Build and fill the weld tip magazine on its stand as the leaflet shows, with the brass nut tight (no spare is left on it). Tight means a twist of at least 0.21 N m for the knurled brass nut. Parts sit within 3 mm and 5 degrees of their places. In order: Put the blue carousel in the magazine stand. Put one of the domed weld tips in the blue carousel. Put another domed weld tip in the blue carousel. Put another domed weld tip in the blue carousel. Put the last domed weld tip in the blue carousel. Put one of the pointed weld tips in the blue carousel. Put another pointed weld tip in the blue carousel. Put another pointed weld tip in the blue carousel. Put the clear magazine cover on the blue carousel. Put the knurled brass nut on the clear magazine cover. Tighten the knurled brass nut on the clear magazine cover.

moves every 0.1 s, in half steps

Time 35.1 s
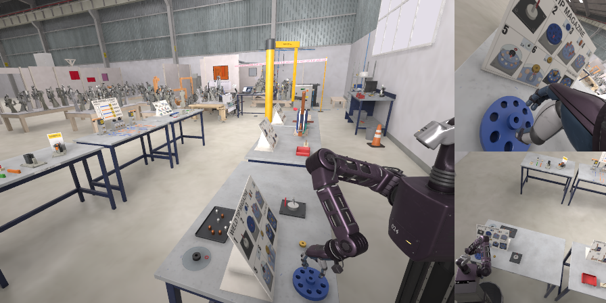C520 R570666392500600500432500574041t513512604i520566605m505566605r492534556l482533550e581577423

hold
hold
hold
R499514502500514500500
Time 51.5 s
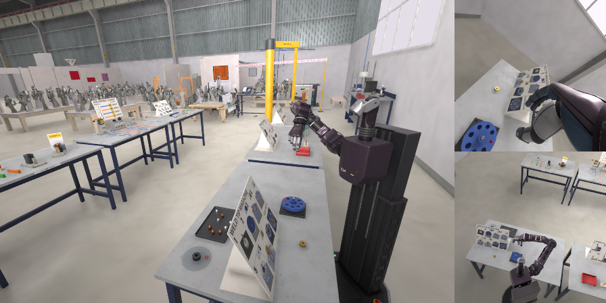C520 R586591506500600500445500416038t512514605i520565606m505565605r492534555l482532550e613558590

hold
R501500498
hold
B500503499
B500507497
B501513494
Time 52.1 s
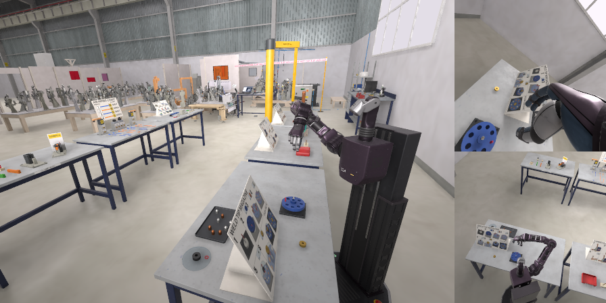C520 R586591505500600500445499416038t512514605i520565606m505565605r492534555l482532550e613558589

B502518491
B502524489
B502529487
B502533485
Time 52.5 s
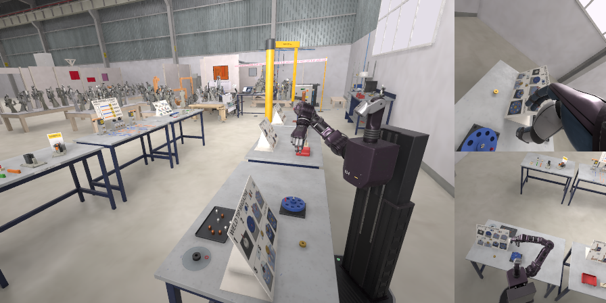C520 R588591498500600500443499418038t512514605i520565606m505565605r492534555l482532550e617557582

B503538482
B503543480
B503548478
B504552477
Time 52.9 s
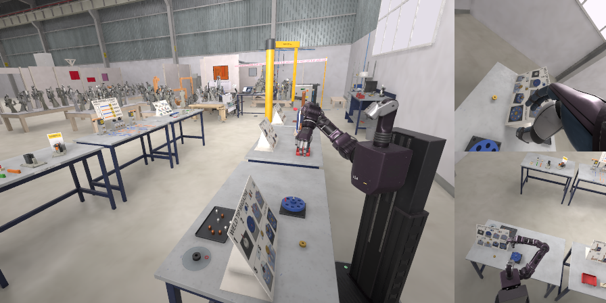C520 R590591487500600500438499422038t512514605i520565606m505565605r492534555l482532550e624557568

B505555475
B505559473
B505563471
B505566470
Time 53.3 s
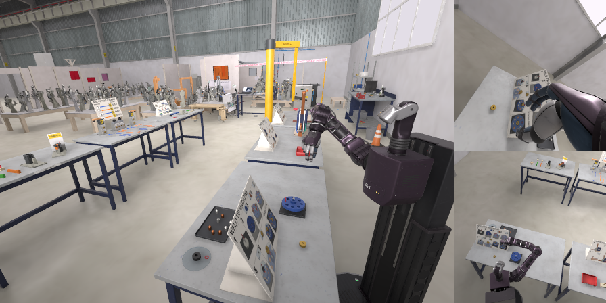C520 R592591470499600500432499427038t512514605i520565606m505565605r492534555l482532550e632558548

B506567469
B506570468
B507573467
B506574466
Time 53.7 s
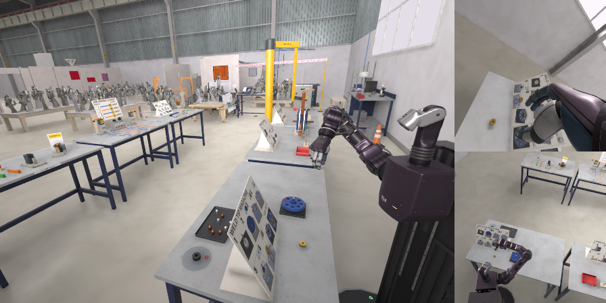C520 R593591449499600500425499433038t512514605i520565606m505565605r492534555l482532550e640558524

B507575466
B507577465
B507576465
B506577465
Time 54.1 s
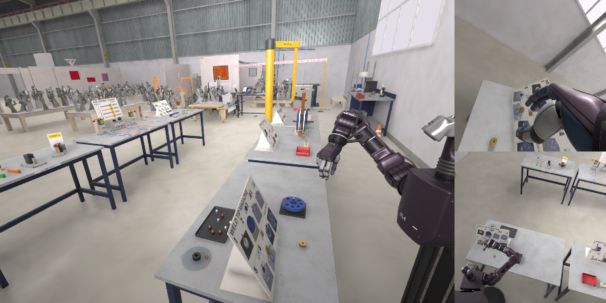C520 R591591427499600500419499441038t512514605i520565606m505565605r492534555l482532550e646558496

B507576465
B507576465
B507574466
B506574466
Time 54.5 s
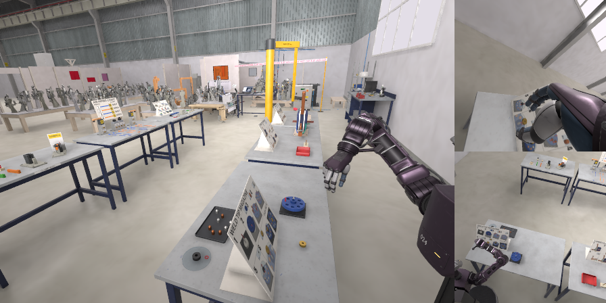C520 R588591408499600500414499449038t512514605i520565606m505565605r492534555l482532550e649558469

B506570468
B506568469
B506567470
B505563471
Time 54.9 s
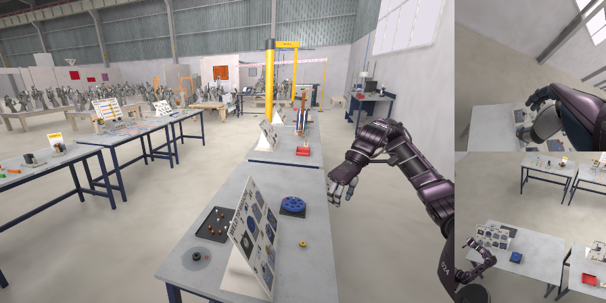C520 R582591385499600500409499458038t512514605i520565606m505565605r492534555l482532550e649558443

B505560472
B505557474
B504552476
B504549478
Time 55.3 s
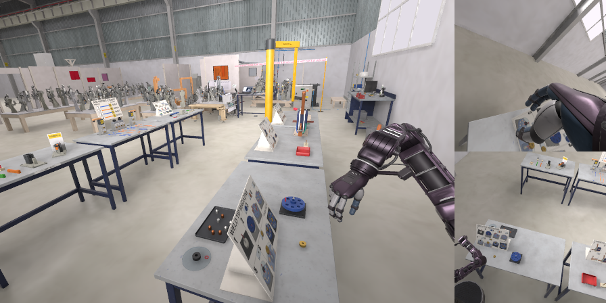C520 R576591370499600500406500466038t512514605i520565606m505565605r492534555l482532550e648558422

B503544480
B503540482
B502536483
B502531486
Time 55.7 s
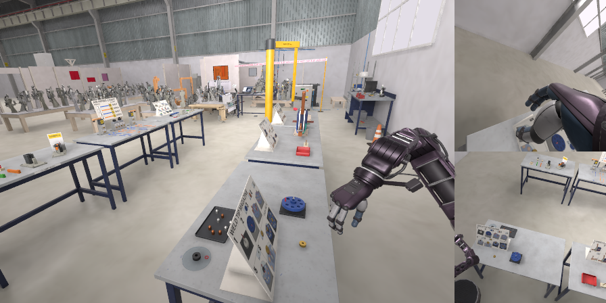C520 R571591359499600500404500471038t512514605i520565606m505565605r492534555l482532550e645558407

B502526488
B502520491
B501515493
B500509496
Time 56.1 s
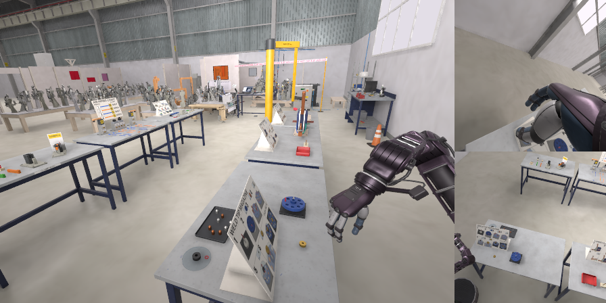C520 R568591353500600500404500474038t512514605i520565606m505565605r492534555l482532550e644558399

hold
B503505497
B509514492
B515525486
